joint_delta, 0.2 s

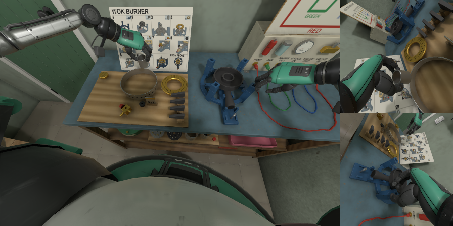R joints 106 82 -110 114 111 -42 -61, 466 -257 162, 31 -3 -95, 23 97 5, 20, tips 15 29 124, 24 65 125, 6 64 125, -10 40 66, -21 39 60. L joints 81 72 -82 99 107 -47 -62, 535 273 163, 33 5 -94, -28 96 -4, 36, tips 15 -21 124, 24 -73 125, 5 -72 125, -10 -41 57, -21 -41 51. Torso joints 278. Base. Head 14 57. Camera 104 17 513, 45 13 -88, 24 -97 -2

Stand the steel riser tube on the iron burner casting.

R503502502502500497501501t500500500i500500500m500500500r500500500l500500500 L521439488508471510557485t501480495i499511497m500510497r500499499l500500499 T498 B500500500
